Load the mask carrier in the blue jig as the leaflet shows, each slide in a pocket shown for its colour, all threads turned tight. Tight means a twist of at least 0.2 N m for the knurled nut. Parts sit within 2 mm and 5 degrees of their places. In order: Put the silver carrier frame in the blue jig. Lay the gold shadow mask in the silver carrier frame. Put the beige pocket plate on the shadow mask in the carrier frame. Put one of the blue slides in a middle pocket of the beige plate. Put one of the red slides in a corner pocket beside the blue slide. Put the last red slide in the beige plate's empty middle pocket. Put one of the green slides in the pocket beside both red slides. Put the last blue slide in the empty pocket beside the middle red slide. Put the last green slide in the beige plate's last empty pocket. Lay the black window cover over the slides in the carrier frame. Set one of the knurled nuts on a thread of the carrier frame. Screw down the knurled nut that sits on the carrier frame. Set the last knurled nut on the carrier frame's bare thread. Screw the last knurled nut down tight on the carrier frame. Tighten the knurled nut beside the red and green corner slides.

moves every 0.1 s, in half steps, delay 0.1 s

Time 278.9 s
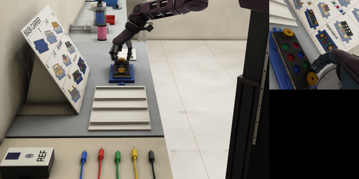C522 R487618618500600500415500447040t513513605i520566606m505566605r492534556l482533550e552551591

R502496498500482500500t500507499i500497499m500497499r500500499l500500499
Rt500501500m500499500l500500499
R501498496t500505499i500496499m500496499
R501498496502500498500t500498500i500501500m500500501r500500501l500500501
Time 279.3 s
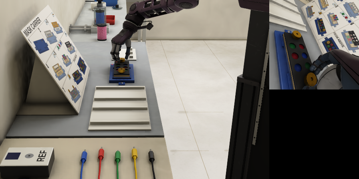C522 R487618618500600499425499434032t513518604i520562605m505562605r492534555l482533550e546550591

Rr500500501l500500501
hold
R501498496500500500500
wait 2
R498502498
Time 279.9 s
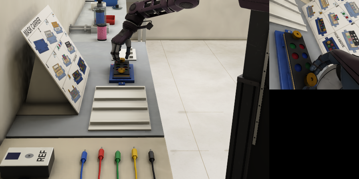C522 R487618618500600500425500434034t513516604i520563605m505563606r492534556l482533550e546550592

R496504499t500504500i500496500m500494499
R496502499
Rt500504500i500496500
Rt500503500i500496500m500495500
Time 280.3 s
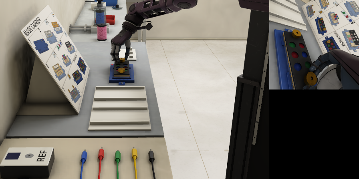C522 R486619618500600500425500434028t513519604i520560605m505558605r492534556l482533550e544550591

Rt500503500i500496500
Rt500503500i500496500m500496500
Rt500503500i500496500m500501500
Rt500505499i500498499m500497499r500500499
Rt501516496i499493498m500492497r500500497l501500498
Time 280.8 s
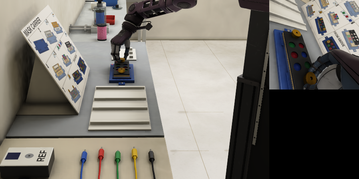C522 R486618618500600500425500434021t513522604i520555605m505555605r492534556l482533550e544549591

Rt502520494i499491497m500489496
R501498496500502500500
R501498496500514500500t501519494i498489497m499489496r500500498l501500498
R503498496500528500500r500500498
R503498496500534500500i498490497r500500498l500500498
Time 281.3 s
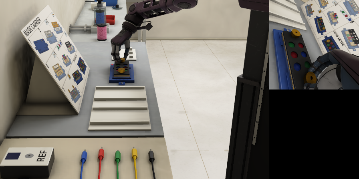C522 R486619618500600500423500437018t513523604i520555605m505554605r492534553l483533548e545550591

R500498498502536500500t503520493r499500498l500500498
R500498498502536500500t505522492i498489497m500488495r499500498l500500498
R500498498500534500500t506525490i498488496m500486494r500500498
R500498498500522502500t507527489i498486495m500485493r500501498l500501498
